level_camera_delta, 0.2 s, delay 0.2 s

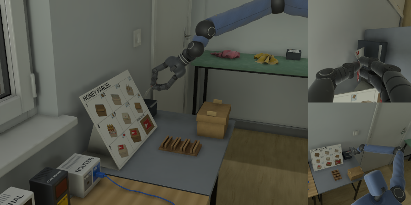R 16 483 1627, -67 71 24, 67 71 -23, 0, tips 0 -10 176, 15 7 178, -15 9 177. Base. Camera 661, 1 33 94, 100 -2 0

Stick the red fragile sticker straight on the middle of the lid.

R533456490498478504500t500508496i500494498m500495498 B500500500
